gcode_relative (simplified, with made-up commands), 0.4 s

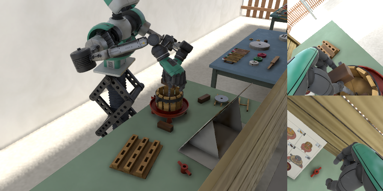R 486 -460 1160, 0 0 -100, 94 -34 0, 23, tips 15 20 124, 15 73 125, 6 43 74, -10 40 66, -22 39 60. L 358 -106 1001, -15 -7 -99, 43 89 -13, 17, tips 15 -25 124, 15 -68 125, 6 -45 63, -10 -43 55, -22 -42 51. Base. Camera 680 -1398 1695, -29 80 -52, 95 32 -3

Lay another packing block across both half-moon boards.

T1 G91 G1 X-0.1 Y0.1 Z-0.3 A0.0 B0.0 C0.0 S22.7
T2 G91 G1 X-8.8 Y-12.9 Z-3.3 A0.2 B0.0 C-3.5 S1.6
